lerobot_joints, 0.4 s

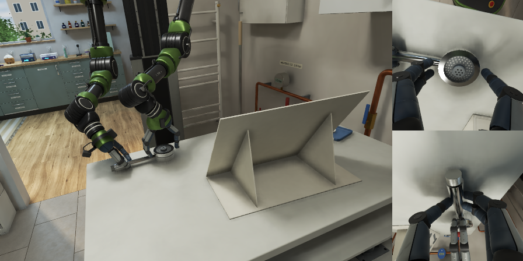R joints 11 6 78 42 -56 156, 541 -187 23, -6 47 -88, -99 -14 -1, 16, tips 0 -17 145, 12 17 146, -12 14 145. L joints -36 33 45 -26 -108 -43, 522 -50 40, -1 -1 -100, -22 98 -1, 90, tips 0 55 145, 12 -53 147, -12 -53 147. Torso joints 781. Base. Camera 1327 -82 480, -89 18 -43, 23 97 -8
{"right_j1.pos": 11.1, "right_j2.pos": 5.6, "right_j3.pos": 78.4, "right_j4.pos": 42.0, "right_j5.pos": -56.0, "right_j6.pos": 155.5, "right_grip.pos": 13, "right_thumb_x.pos": 0.0, "right_thumb_y.pos": -17.4, "right_thumb_z.pos": 144.9, "right_index_x.pos": 11.5, "right_index_y.pos": 17.2, "right_index_z.pos": 146.1, "right_middle_x.pos": -11.5, "right_middle_y.pos": 14.1, "right_middle_z.pos": 145.2, "left_j1.pos": -36.4, "left_j2.pos": 33.5, "left_j3.pos": 44.9, "left_j4.pos": -25.8, "left_j5.pos": -108.3, "left_j6.pos": -42.9, "left_grip.pos": 71, "left_thumb_x.pos": 0.0, "left_thumb_y.pos": 54.5, "left_thumb_z.pos": 145.4, "left_index_x.pos": 11.5, "left_index_y.pos": -52.6, "left_index_z.pos": 146.7, "left_middle_x.pos": -11.5, "left_middle_y.pos": -52.7, "left_middle_z.pos": 146.8, "t1.pos": 781.3, "forward.pos": 0.0, "left.pos": 0.0, "turn_left.pos": 0.0}

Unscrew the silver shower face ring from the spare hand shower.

{"right_j1.pos": 11.1, "right_j2.pos": 5.6, "right_j3.pos": 78.3, "right_j4.pos": 41.9, "right_j5.pos": -56.0, "right_j6.pos": 155.5, "right_grip.pos": 1, "right_thumb_x.pos": 0.0, "right_thumb_y.pos": -4.4, "right_thumb_z.pos": 140.0, "right_index_x.pos": 11.5, "right_index_y.pos": 4.2, "right_index_z.pos": 141.1, "right_middle_x.pos": -11.5, "right_middle_y.pos": 6.0, "right_middle_z.pos": 142.2, "left_j1.pos": -39.3, "left_j2.pos": 19.8, "left_j3.pos": 66.8, "left_j4.pos": -39.7, "left_j5.pos": -83.5, "left_j6.pos": -92.4, "left_grip.pos": 71, "left_thumb_x.pos": 0.0, "left_thumb_y.pos": 54.8, "left_thumb_z.pos": 145.7, "left_index_x.pos": 11.5, "left_index_y.pos": -52.4, "left_index_z.pos": 147.4, "left_middle_x.pos": -11.5, "left_middle_y.pos": -52.3, "left_middle_z.pos": 147.3, "t1.pos": 781.3, "forward.pos": 0.0, "left.pos": 0.0, "turn_left.pos": 0.0}
